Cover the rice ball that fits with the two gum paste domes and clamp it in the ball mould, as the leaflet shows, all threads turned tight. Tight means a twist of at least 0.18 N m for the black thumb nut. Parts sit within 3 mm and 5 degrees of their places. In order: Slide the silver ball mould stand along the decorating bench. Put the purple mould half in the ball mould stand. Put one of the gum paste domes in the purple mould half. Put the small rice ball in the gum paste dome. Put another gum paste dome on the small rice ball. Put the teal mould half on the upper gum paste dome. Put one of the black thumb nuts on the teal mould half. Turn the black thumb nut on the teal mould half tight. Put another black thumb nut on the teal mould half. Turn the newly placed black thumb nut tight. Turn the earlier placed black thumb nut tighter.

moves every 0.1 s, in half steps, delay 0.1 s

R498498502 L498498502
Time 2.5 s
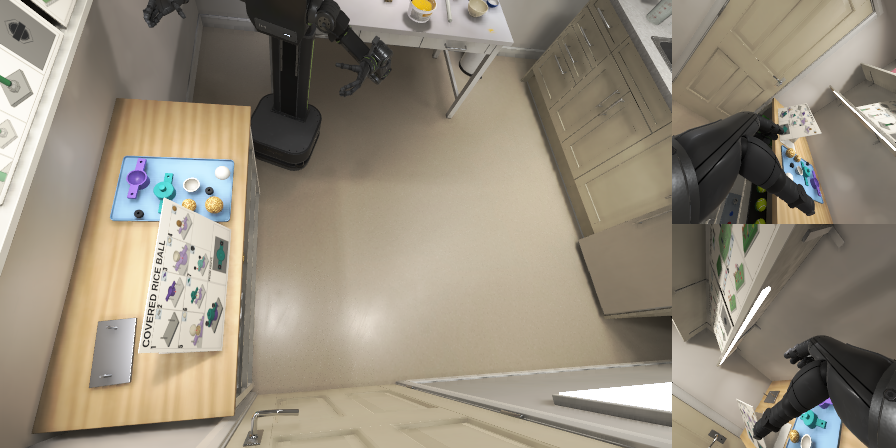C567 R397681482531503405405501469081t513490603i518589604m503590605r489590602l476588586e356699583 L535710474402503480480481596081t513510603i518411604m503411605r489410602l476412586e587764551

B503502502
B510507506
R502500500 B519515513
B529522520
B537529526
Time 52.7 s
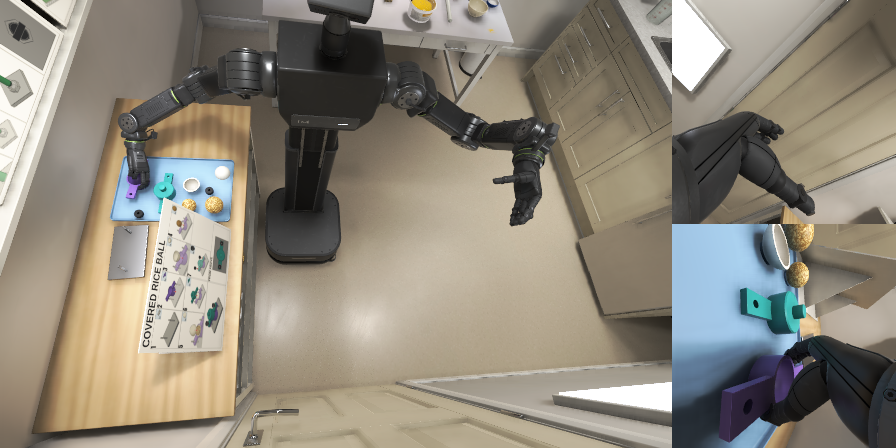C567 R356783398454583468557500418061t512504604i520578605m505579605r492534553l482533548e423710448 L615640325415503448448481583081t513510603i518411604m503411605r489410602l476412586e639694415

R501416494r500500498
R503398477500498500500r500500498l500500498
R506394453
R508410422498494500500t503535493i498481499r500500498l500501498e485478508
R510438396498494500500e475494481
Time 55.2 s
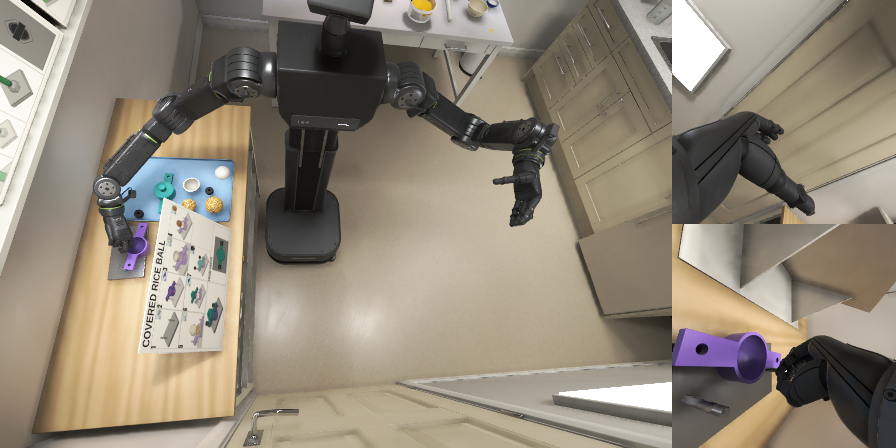C567 R363770329459583462568500427000t515545596i519551603m504549600r491536547l482535543e408708415 L615640325415503448448480583081t513510603i518411604m503411605r489410602l476412586e639694415

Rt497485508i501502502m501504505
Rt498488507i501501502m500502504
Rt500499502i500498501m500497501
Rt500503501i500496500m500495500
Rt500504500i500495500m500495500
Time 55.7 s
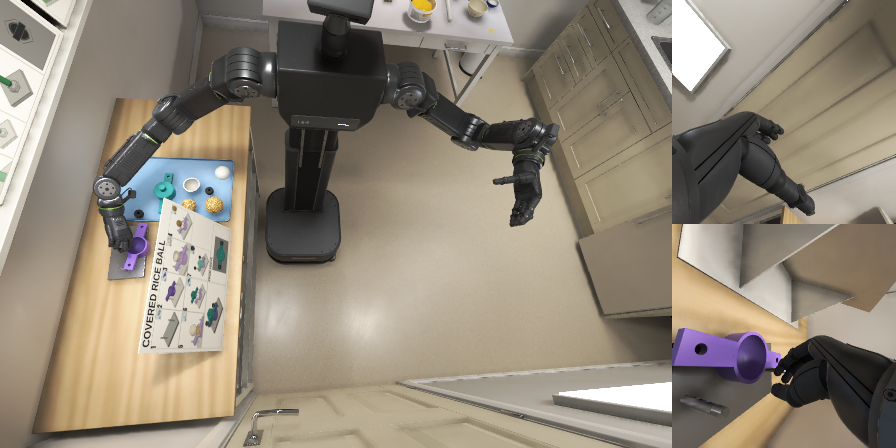C567 R363770329459583462568500427007t513532604i520552605m505551605r492534556l482533550e408708415 L615640325415503448448481583081t513510603i518411604m503411605r489410602l476412586e639694415

Rt500504500i500495500m500495500
Rt500492500i500504500m500505500
Rt500485500i500511500m500512500
Rt500480500i500516500m500517500
Rt500480500i500518500m500518500
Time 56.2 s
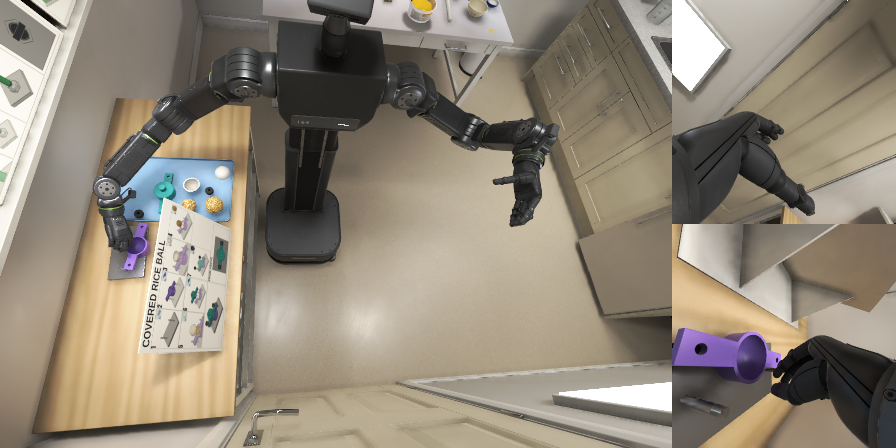C567 R363770329459583462568500427017t513525605i520555605m505555605r492534556l482533550e408708415 L615640325415503448448480583081t513510603i518411604m503411605r489410602l476412586e639694415

Rt500481500i500518500m500518500
Rt500481500i500518500m500518500
Rt500482500i500518500m500518500
hold
Rt500494499
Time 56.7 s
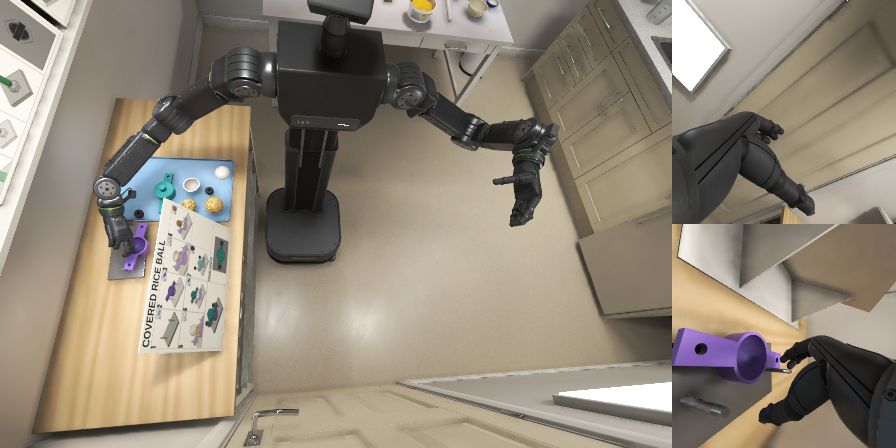C567 R363770329459583462568500427076t512496605i520584606m505583606r492534556l482533550e408708415 L615640325415503448448480583081t513510603i518411604m503411605r489410602l476412586e639694415

hold
R507500505500502500500t500499500
R522504511500506498500
R538510515500510498500
R547512518502512498500
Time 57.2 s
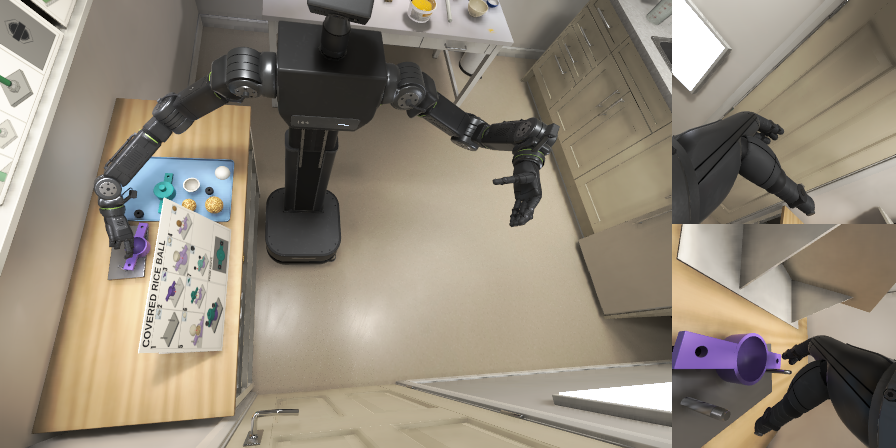C567 R365770330458583463567500425081t512492604i520585606m505587605r492534556l482533550e409709418 L615640325415503448448480583081t513510603i518411604m503411605r489410602l476412586e639694415

R543510516502510498500
R528508512
R513504508500504498500
hold
R500500502
